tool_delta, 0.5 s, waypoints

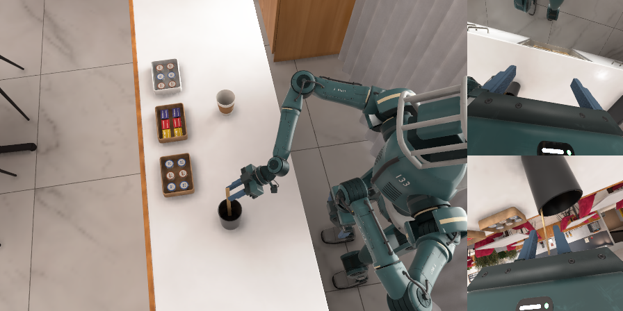R -23 1469 588, -79 57 -24, 17 -17 -97, 32. L 306 1286 436, 0 100 0, 16 0 -99, 110. Camera 2515, -1 89 45, 100 1 0

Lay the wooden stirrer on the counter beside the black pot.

R500500500500500500468 L500500500
